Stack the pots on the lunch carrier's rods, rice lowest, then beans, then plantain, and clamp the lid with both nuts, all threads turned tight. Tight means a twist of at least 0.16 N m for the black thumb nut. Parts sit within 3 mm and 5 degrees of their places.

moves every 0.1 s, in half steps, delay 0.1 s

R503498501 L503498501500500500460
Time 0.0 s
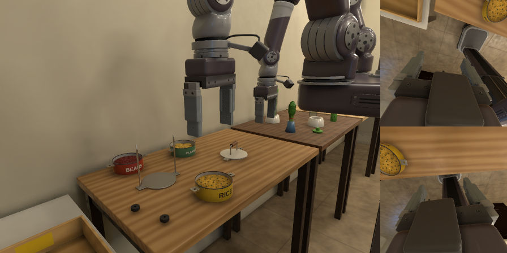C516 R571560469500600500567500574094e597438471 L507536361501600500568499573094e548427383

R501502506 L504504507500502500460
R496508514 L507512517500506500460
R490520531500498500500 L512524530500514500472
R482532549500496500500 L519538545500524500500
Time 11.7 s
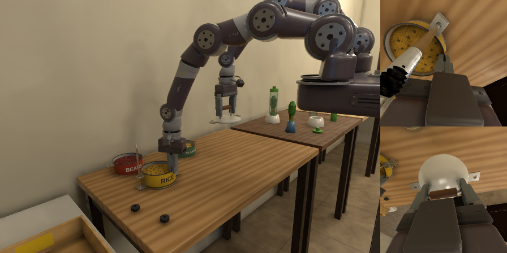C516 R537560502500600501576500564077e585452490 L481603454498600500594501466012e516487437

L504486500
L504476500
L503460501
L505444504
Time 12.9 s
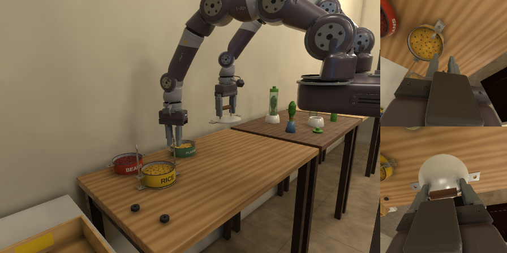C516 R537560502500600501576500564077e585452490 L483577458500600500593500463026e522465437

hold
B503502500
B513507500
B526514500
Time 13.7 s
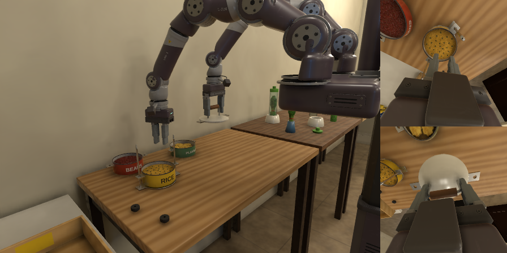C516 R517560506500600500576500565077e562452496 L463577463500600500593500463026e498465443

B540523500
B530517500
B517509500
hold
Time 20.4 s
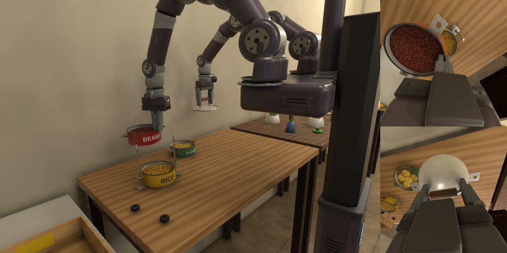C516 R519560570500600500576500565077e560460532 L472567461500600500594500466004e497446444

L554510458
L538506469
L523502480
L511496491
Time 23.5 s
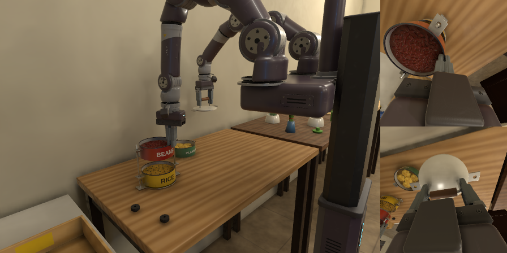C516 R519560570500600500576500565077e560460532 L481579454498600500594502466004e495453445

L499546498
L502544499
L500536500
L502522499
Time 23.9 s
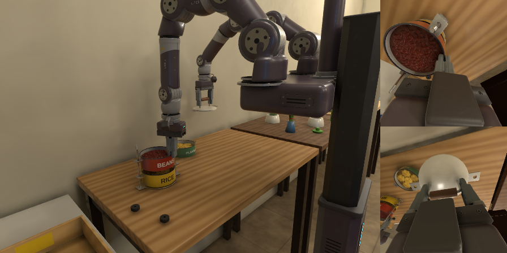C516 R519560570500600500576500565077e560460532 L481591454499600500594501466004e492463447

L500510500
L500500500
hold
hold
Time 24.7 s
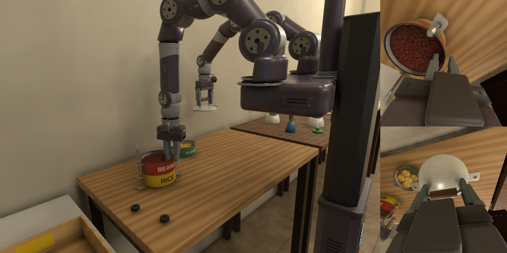C516 R519560570500600500576500565077e560460532 L481589454499600500594501466026e492464447

L508458502
Re498504501 L517452509e517456506
L542464525
L567482540500498500500
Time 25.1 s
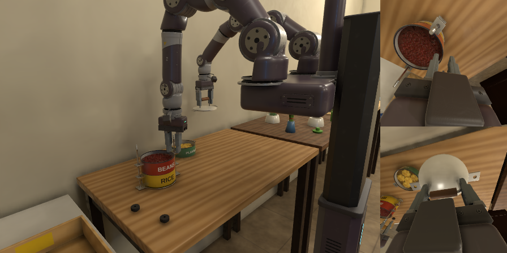C516 R519560570500600500576500565077e560460532 L485581457499600500594501466026e497455448

L586500550500496500500
L595510557500494500500
L593518562499494498500
L588524565501494497500
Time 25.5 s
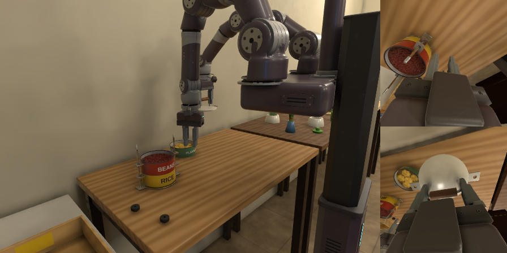C516 R519560570500600500576500565077e560460532 L503583469498600499595501469026e513457457

L571528577502494499500
L553528589502494499500
L535528597501496497500
L515528602501496497500
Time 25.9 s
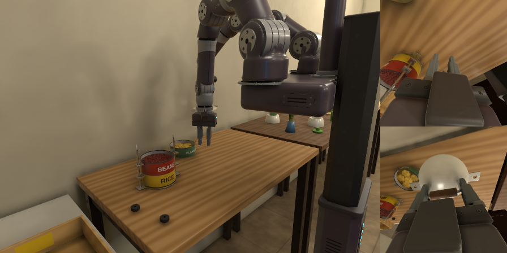C516 R519560571500600500576500565077e560460532 L514589488498600499596501473026e523464470

L497526603501494497500
L482524602503494498500
L472522601503494498500
L467520595
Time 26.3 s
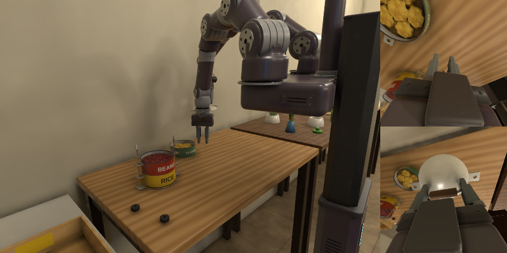C516 R519560571500600500576500565077e560460532 L511594511500600499597500477026e523476479

L468516581502496499500
L472514567
L480510546503498501500
L487506526503498501500
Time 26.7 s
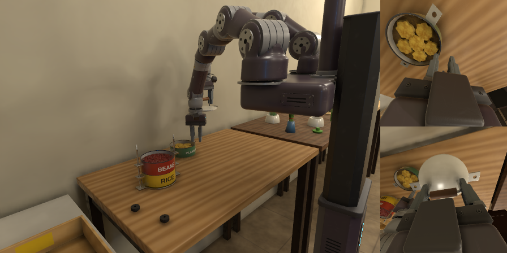C516 R519560571500600500576500565077e560460532 L505598526500600498598499479026e521488483

L494502510
L498500501
hold
hold
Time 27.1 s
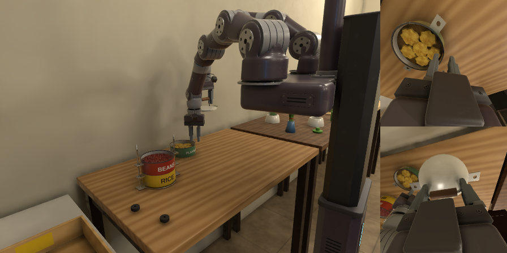C516 R519560571500600500576500565077e560460532 L504598527500600499598500480026e521489483

L501498497
hold
L501500497
L501506497
L499516498
L500528496
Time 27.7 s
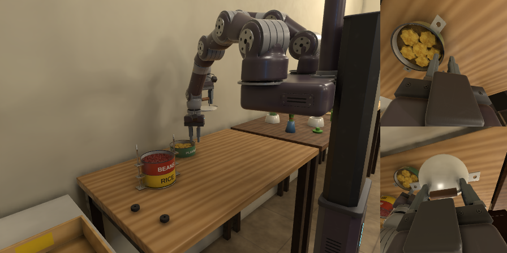C516 R519560571500600500576500565077e560460532 L504600528500600499598500480026e521491483

L500528496
L501518497
L501508497
L501502497
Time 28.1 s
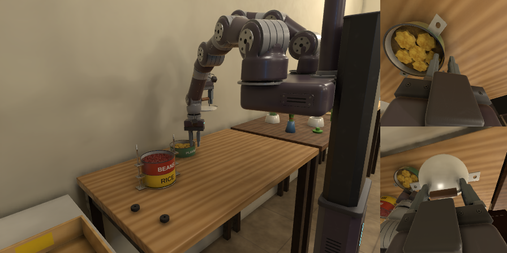C516 R519560571500600500576500565077e560460532 L504605527500600499598500480026e521496484

L501500497500500500474
L501498497500502500500
L501498497500504500500
hold
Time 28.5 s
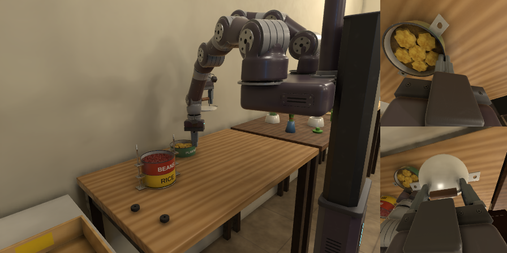C516 R519560571500600500576500565077e560460532 L504605527500600499598499478004e521496484

hold
hold
L501486497
L502472496
L503446494501502502500
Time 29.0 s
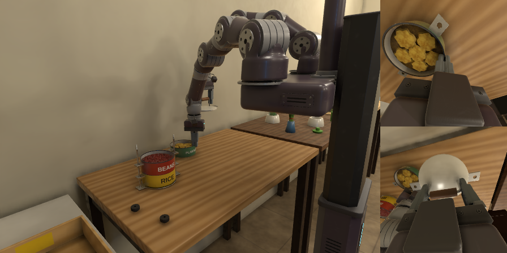C516 R519560571500600500576500565077e560460532 L504604527501600499598499478004e521494483

L507422489
L513404483501504502500
L517398481501506502500
L517396481499506503500
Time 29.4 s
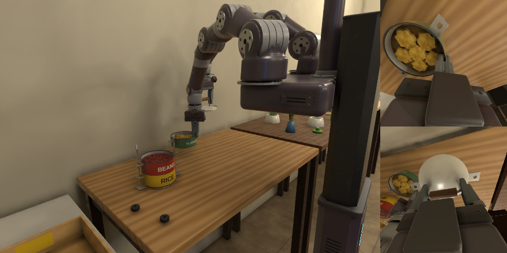C516 R519560571500600500576500565077e560460532 L507585525500600500597500475004e523475481

L516396479499506503500
L516398479500508500500
L514400480500508500500
L513414483
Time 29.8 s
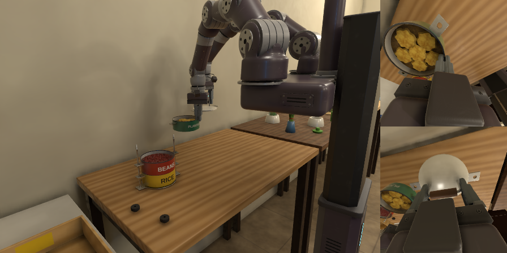C516 R519560571500600500576500565077e560460532 L510566521500600500596500471004e526456474

L512430484499504503500
L507450489
L505468493
L502484496
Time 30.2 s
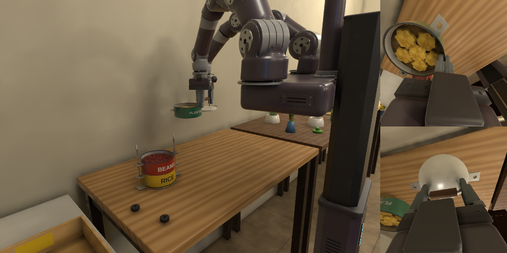C516 R519560571500600500576500565077e560460532 L512553519499600500595501469004e529448470

L501492497
hold
hold
hold
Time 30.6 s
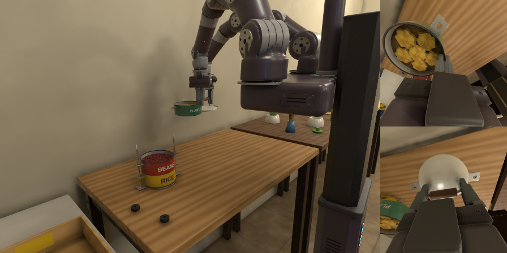C516 R519560571500600500576500565077e560460532 L512552519499600499595500469004e529448470

hold
L500496496502500503500
hold
L500496496
hold
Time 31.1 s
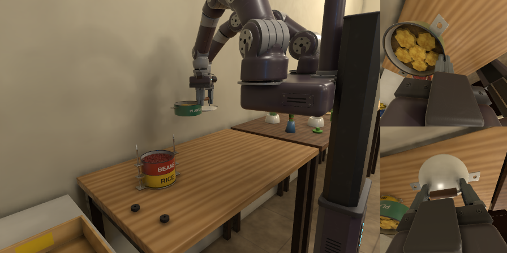C516 R519560571500600500576500565077e560460532 L512552519499600500595501469004e529447469

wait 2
B499503500
B497511500
B494522500
B491534500
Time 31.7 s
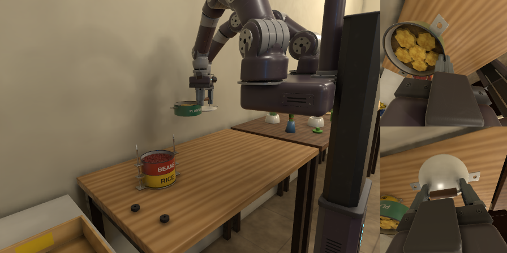C516 R519560569499600500576501564077e558460528 L511552517498600499595501469004e527447465

B488544500
B485552499
B484557499
B483561499
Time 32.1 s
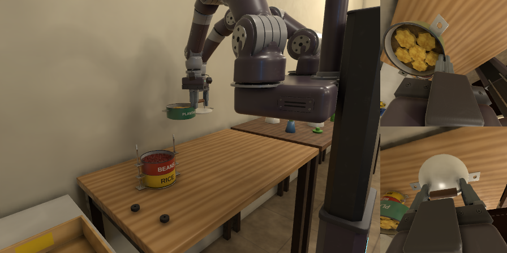C516 R507560546500600500576500564077e548460508 L499552494499600500595501469004e516447445

B483562500
B483561500
B484557500
B486551499
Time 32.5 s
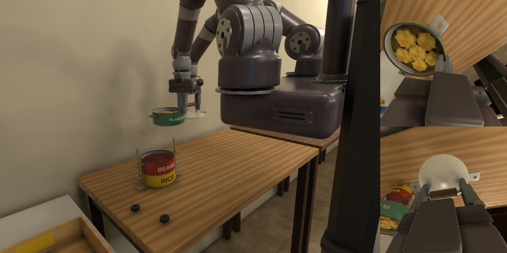C516 R496560525500600500577500564077e535460484 L488552473499600500595501469004e504447421

B488543499
B490534500
R505500504498498501500 B493523500
B497511500
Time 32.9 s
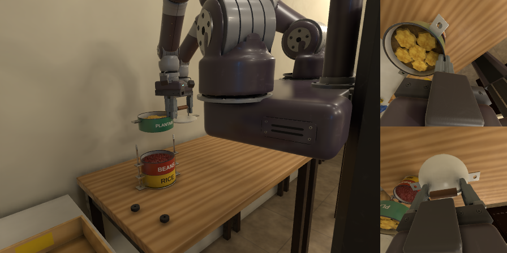C516 R487560508500600500576500564077e528460469 L479552456499600500595501469004e497448407

hold
R506498506
hold
R501494495
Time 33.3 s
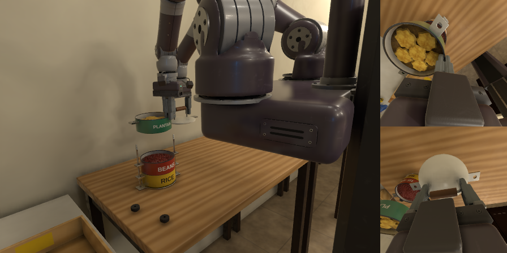C516 R487560508500600500576501565077e528460469 L479552456499600500595501469004e496447406

hold
hold
hold
hold
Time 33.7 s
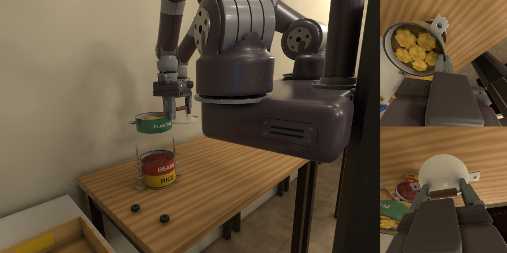C516 R487560507500600500576500565077e528460469 L479552455499600500595501469004e496447406

L503506498
L504518495
L505536493
L504552491
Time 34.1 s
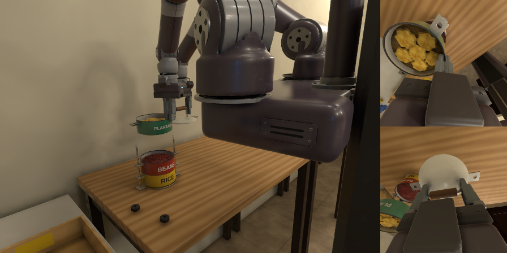C516 R487560507500600500576501565077e528460469 L480556455499600500595501469004e496450407

L503556494
L501550497
L501534497
L501518495
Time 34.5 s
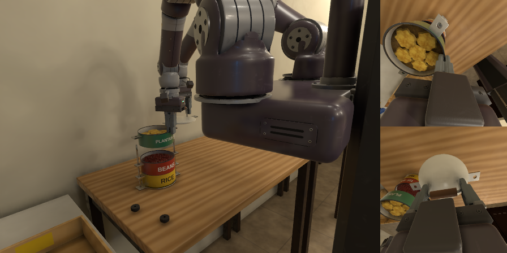C516 R487560507500600500576500565077e528460469 L480568454499600500595501468004e495457411

L501504497501502502500
hold
hold
hold
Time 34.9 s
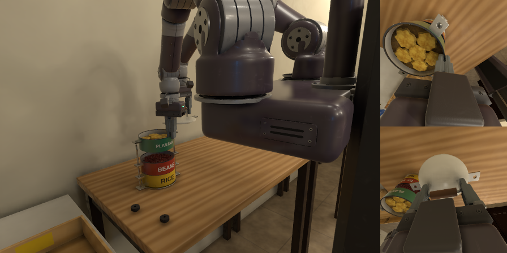C516 R487560507500600500576500565077e528460469 L480570454499600500595501468004e495458411

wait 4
L500498496
L500502496
L499506494498498501500
L500506496
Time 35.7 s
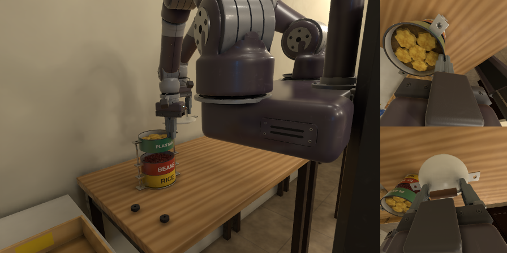C516 R487560507500600500576500565077e528460469 L480571454499600499595501468004e495459412

L499506498501500502500
L501506497
L501506497
L501506497
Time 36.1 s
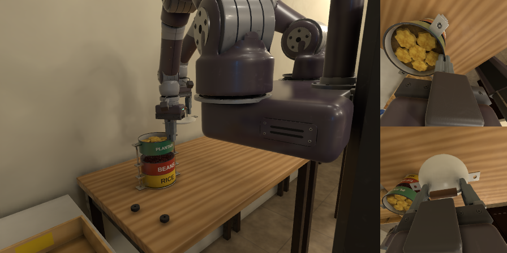C516 R487560507500600500576500565077e528460469 L480573454499600499595501468004e494461413

L501506497
L501506497
L501506497
L501506497
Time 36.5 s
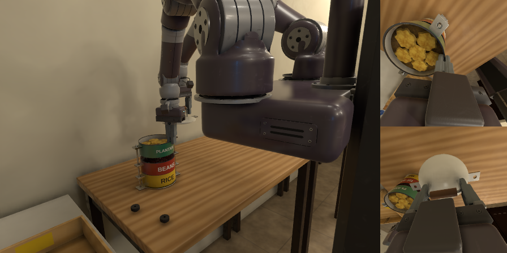C516 R487560507500600500576500565077e528460469 L480575454499600499595501468004e494463413

L501506497
L499504498
L499504498
L500506496
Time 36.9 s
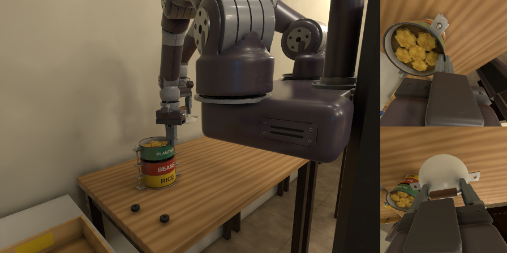C516 R487560507500600500576500565077e528460469 L480577454499600499595501468004e494464414

L500506496
L501506497
L501504497
hold
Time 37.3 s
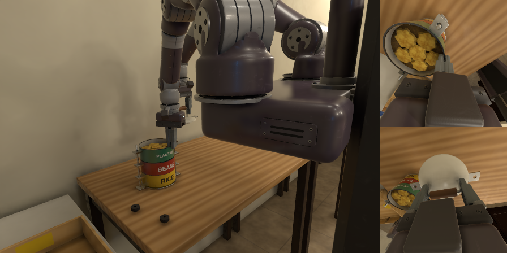C516 R487560507500600500576500565077e528460469 L480580454499600499595501468004e494466414

hold
L501498497500500500522
L501494497
L501482497
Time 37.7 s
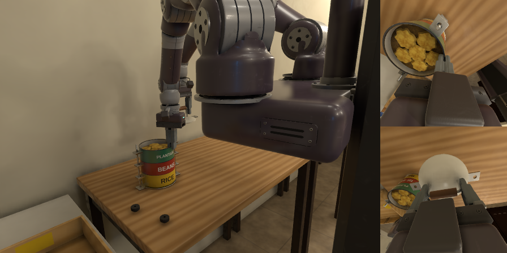C516 R487560507500600500576500565077e528460469 L480579454499600499595501468026e494466414

L500472496
L499462491500496500500
L500456484500492500526
L498468469500478500500
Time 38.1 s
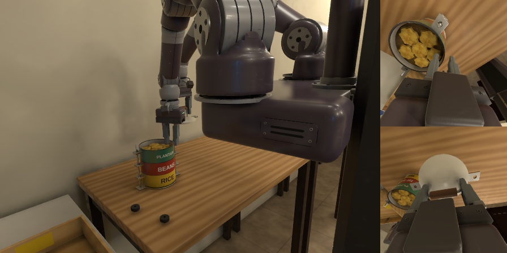C516 R487560507500600500576500565077e528460469 L480572453499600499596501471052e494459412

R500496496 L497486455500462500500
R495496487 L497502446500446500500
R488496475 L496510445500436500500
R476494454 L498514444502430499500
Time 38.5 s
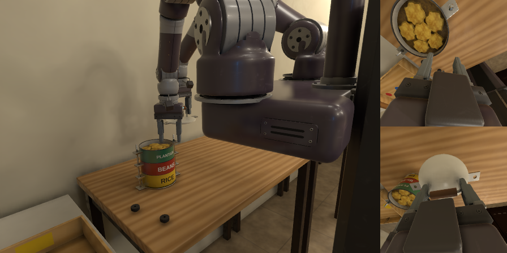C516 R486560506500600500576500565077e527460467 L479571444499600499600501502052e493455407

R465494435 L498516444502428499500
R457492421 L498518444500428500500
R452492412 L496518445500428500500
R449492412 L497520446502428499500
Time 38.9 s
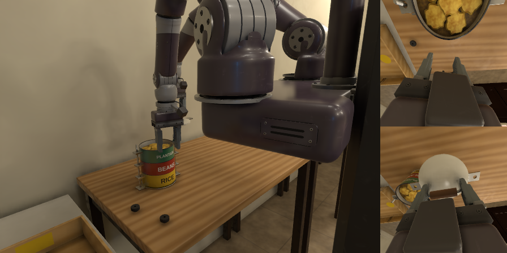C516 R478559491500600500576500565077e522457459 L479575432499600499584501554052e491455404

R449494412 L497520446502428499500
R452496412 L499522445500428500500
R454498416 L497522446500426500500
R461506428498502501500 L498522448500428500500
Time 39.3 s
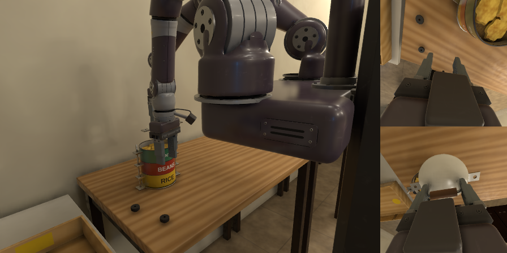C516 R466559470500600500576500565077e516457448 L478581419499600500537500593052e488456401

R469514446 L498524448500428500500
R482516469 L499526450502428499500
R494514485 L500528452502428499500
R499506494e497504499 L499530454500428500500e485526481
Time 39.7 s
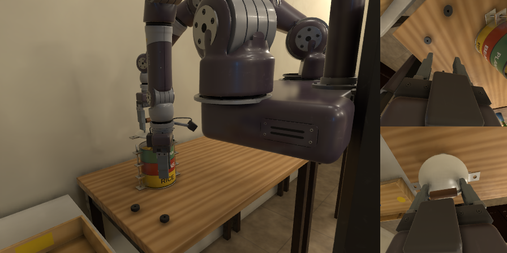C516 R461562462500600500577500564077e512461444 L477587408500600500482500598052e484460398

L499532454500428500500e478528490
R504498500e497500502 L500534456500428500500e468530505
Re500504500 L500538461500432500500e466536508
L500538472500440500500
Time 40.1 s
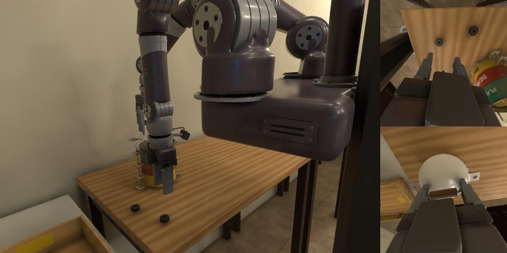C516 R461563462500600500577501564077e512461444 L476595399500600500434500576052e478467397

L499532482500450500500
L501524490501464502500
L503518494501480502500
L503508498500492500500
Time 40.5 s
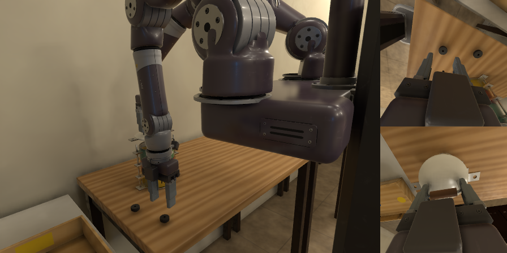C516 R461563462500600500577500564077e512461444 L476600397500600500417500555052e476473397

hold
hold
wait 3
L503498501
hold
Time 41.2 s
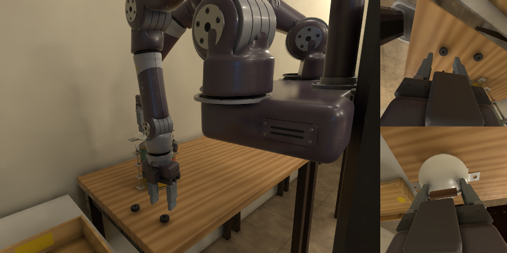C516 R461563462500600500577500564077e512461444 L476601397500600500416500554052e476474397

L503500501
hold
hold
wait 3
R508500491
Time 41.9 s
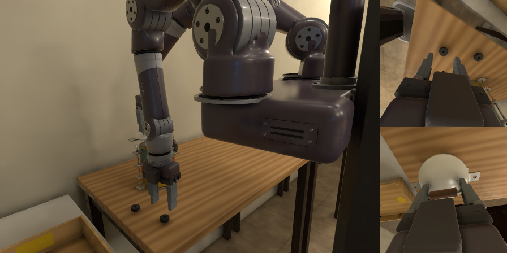C516 R461563462500600500577500564077e512461444 L476601397500600500416500554052e476474398

R515502482
R519506480
R516506484
R510508490
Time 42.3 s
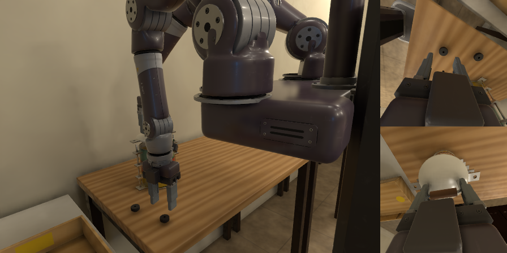C516 R464564459500600500577500564077e512459442 L476601397500600500416500554052e476474398

R505508497
R502506499
R502504499
hold
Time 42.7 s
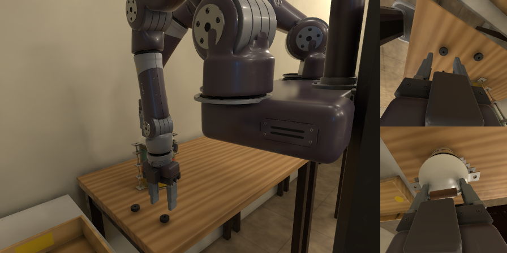C516 R464566458500600500577500564077e512460442 L476601397500600500416500554052e476474398

hold
hold
R503502501 L502508499
R503508501 L502522499
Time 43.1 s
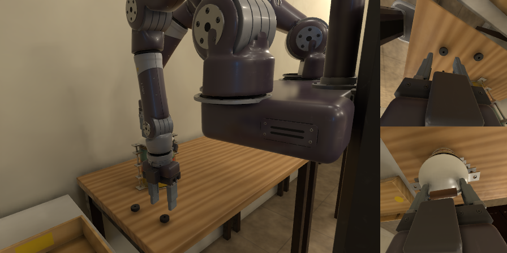C516 R465567458500600500577500564077e512461443 L476602397500600500416500554052e476475398

R503512501 L502540499
R500514500 L503552501
R502510499 L502542499
R503506498 L502524499
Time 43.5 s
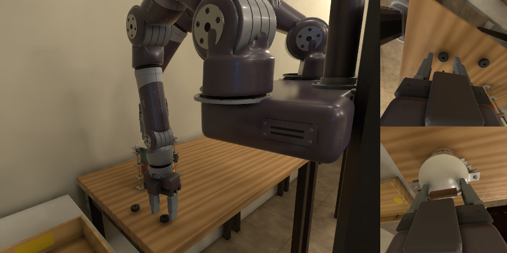C516 R464570458500600500577500564077e511463443 L476612397501600500416501554052e475484399

L503512498
R503498498500498500500 L503504498501500502460
L502500499501498502460
L501498502500496500460
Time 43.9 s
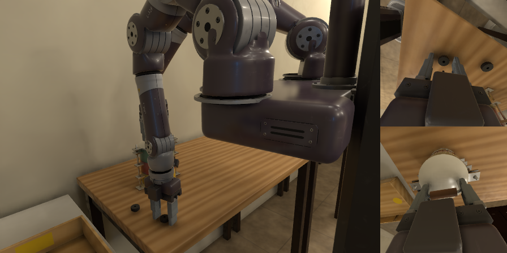C516 R464570458500600500576500565077e511463443 L476614397500600500415500553026e475486399

L501498502500496500490
L502498499500498500490
L502498499500500500490
hold
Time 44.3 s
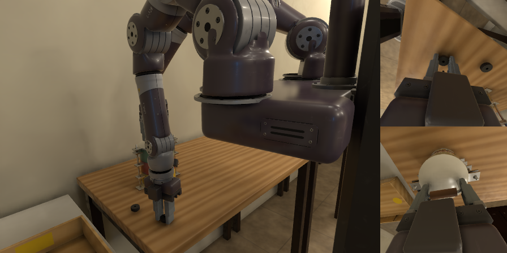C516 R464570458500600500576500565077e511463443 L476614397500600500414500552026e475486399

hold
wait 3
R503498501500500500517 L502486499
R503494501 L501470497
R503482498 L491448492500492500500
